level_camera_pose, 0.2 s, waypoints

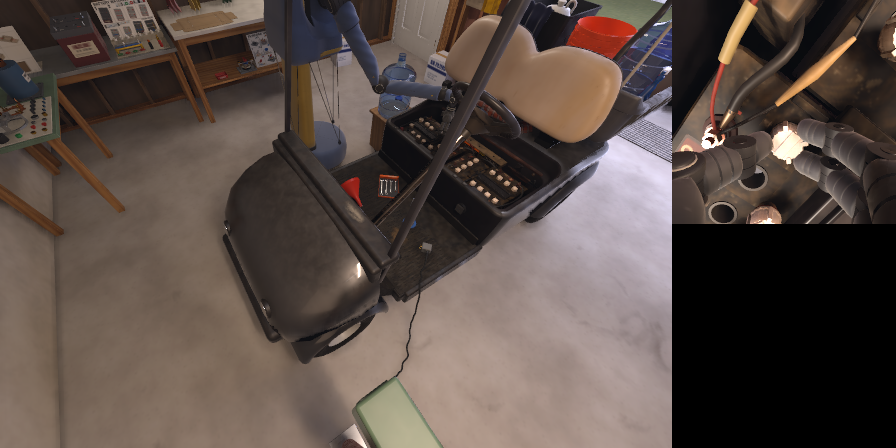R 796 1290 1785, 0 100 0, -41 0 -91, 19, tips 0 -21 176, 15 21 178, -15 20 177. Base. Camera 1822, 0 81 59, 100 0 0
R699822696500600500459500409019t500500500i500500500m500500500 B500500500

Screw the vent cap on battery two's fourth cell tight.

R699822696500600500457500410004t500518493i500485495m500485495
